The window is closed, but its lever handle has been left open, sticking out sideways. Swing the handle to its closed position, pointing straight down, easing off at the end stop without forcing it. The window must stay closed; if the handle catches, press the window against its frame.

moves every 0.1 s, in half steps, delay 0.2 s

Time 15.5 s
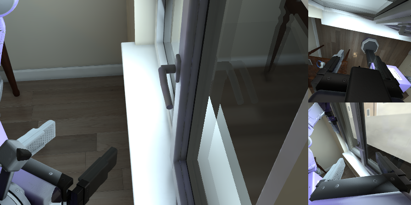C547 R477609331545526585589498454094e426650227 L481615460500600500510500401094e420602420

hold
R499506508496502497500
R498514520489504492495
R499526540481508484500
R499538559469510478497
R501548573464512473500
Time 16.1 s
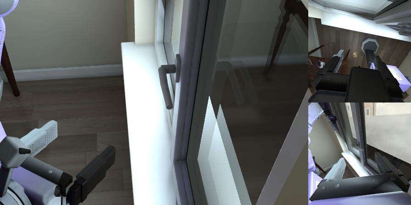C547 R476611334547528583588493452089e426649228 L481615459500600500510500401094e420602420

R501554584461514470497e529432540
R502558588459516470500e534424549
R504558590459516468496e538418560
R506558591459514468500e536412572
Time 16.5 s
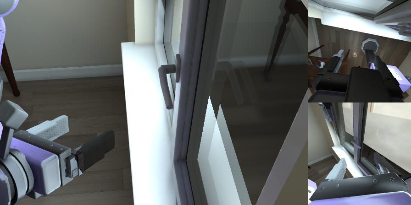C547 R477618345558536573582471450083e430639233 L481615460500600500510500401094e420602420

R507556593459514468497e535408586
R510556591459514468500e533406598
R512556592459516470497e537412610
R514554588461516470500e531418620
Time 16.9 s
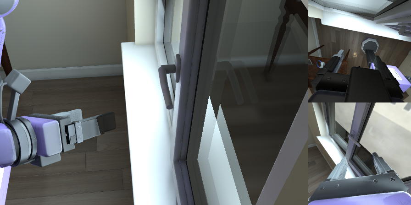C547 R478627359569540560571447453076e435625245 L481615459500600500510500401094e420602420

R515552586461514470497e519422630
R517548582461514468500e514430633
R518546579459514468496e510440636
R519542573459514468500e504450637
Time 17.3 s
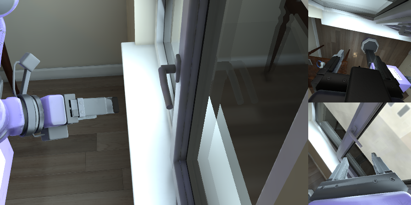C547 R480634371579540547560430460070e439615259 L481615460500600500510500401094e420602420

R522540567459514468497e504464635
R526534560459514468500e497474628
R529530552459514468497e492482621
R531526542461516468500e488490612
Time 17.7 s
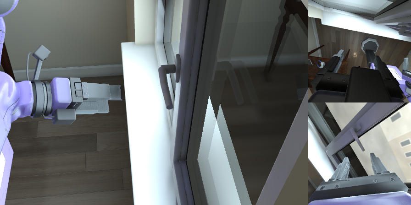C547 R484642384589534530542413475063e440606285 L481615460500600500510500401094e420602420

R532520534461516468500e492498602
R530516524463514471500e493502584
R530510516466512475500
R521504506475508481500
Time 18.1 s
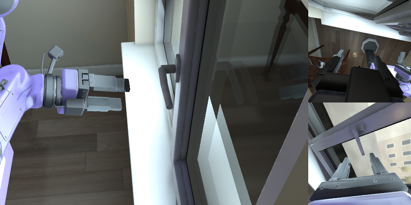C547 R489645390596524516525404492060e439605301 L481615460500600500510500401094e420602420

R514502503486506489497
R504500499495502495497
hold
hold
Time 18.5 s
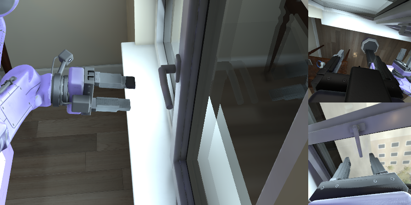C547 R492646391598517510517402502057e437605307 L481615460500600500510500401094e420602420

hold
hold
hold
R522504502500500500497
R548508505500500500493
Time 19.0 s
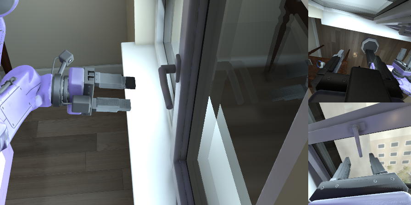C547 R492646391598517510517401502057e437605307 L481615460500600500510500401094e420602420

R580516508
R602520510500500500497
R604520511
R592518509
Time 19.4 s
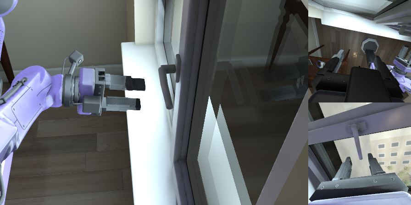C547 R501648392598517510517402502047e442607308 L481615460500600500510500401094e420602420

R570514507
R548508505
R528504503
hold
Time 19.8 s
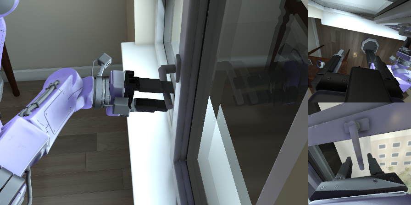C547 R514650393598517510517402502047e447611310 L482615460500600500510500401094e420602420

hold
R500500500500500500460
R500500500500500500460
R500500500500500500473
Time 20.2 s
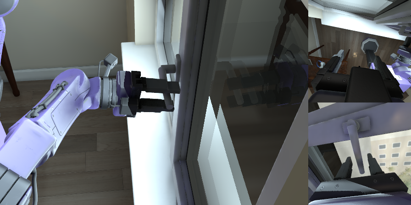C547 R515650393598517510517401502027e448612310 L481615460500600500510500401094e420602420

hold
R500504500
R506508501508500501500
R512516502516500503500
R513526504530500503500
R513538506544500506500
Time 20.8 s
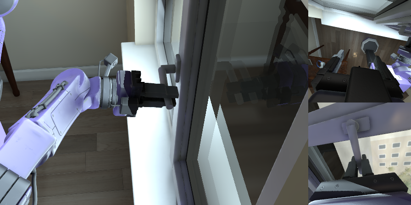C547 R515650393598517510517401501017e449612310 L481615459500600500510500401094e420602420

R513548508551500509500
R512558510555500512500
R514558515557498512500
R513558519557498512500
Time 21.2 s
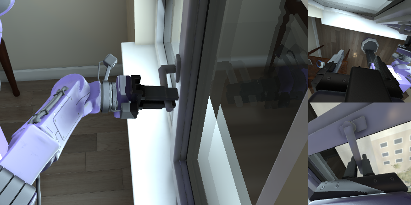C547 R515653394598515514517403480019e452615309 L480614459500600500510500401094e420602420

R512556523557498510500
R511556526555498512500
R511554530555498512500
R510552532555498512500
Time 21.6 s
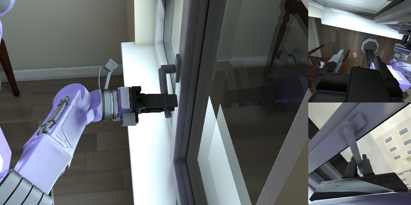C547 R515658396597513518520413455019e457619309 L480614459500600500510500401094e420602420

R510550536555498510500
R511548539555498510500
R511546543555498510500
R510544545555498510500
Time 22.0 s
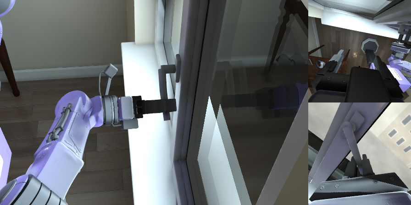C547 R515663399597510522522429434019e461624311 L480614458500600500510500401094e420602420

R509540548555496510500
R509538550555496510500
R509534552555496510500
R508530554555496510500
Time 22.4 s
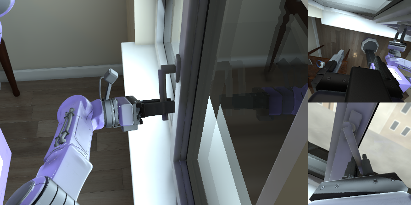C547 R514667403597507524524449417019e464629314 L480614458500600500510500401094e420602420

R508526558555496510500
R508524558555496508500
R508520558552496507500
R508516554548496507500
